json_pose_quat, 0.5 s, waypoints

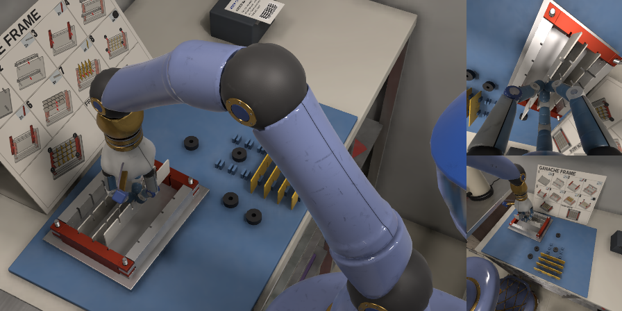R 520 -49 907, 0 0 -100, 100 -6 0, 0, tips 0 -8 147, 6 4 146, -6 5 146. Base. Camera 6 505 1912, 31 -55 -78, -88 -48 -2
{"arm": {"position": [0.520, -0.049, 0.907], "rotation": [0.002, -0.727, -0.687, 0.001], "gripper": 0.000, "thumb": [0.000, -0.008, 0.147], "index": [0.006, 0.004, 0.146], "middle": [-0.006, 0.005, 0.146]}, "base": [0.000, 0.000, 0.000]}

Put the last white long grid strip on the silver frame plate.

{"arm": {"position": [0.521, -0.049, 0.897], "rotation": [0.033, -0.723, -0.690, 0.018], "thumb": [0.000, 0.005, 0.141], "index": [-0.007, -0.004, 0.137], "middle": [0.007, -0.004, 0.137]}, "base": [0.000, 0.000, 0.001]}
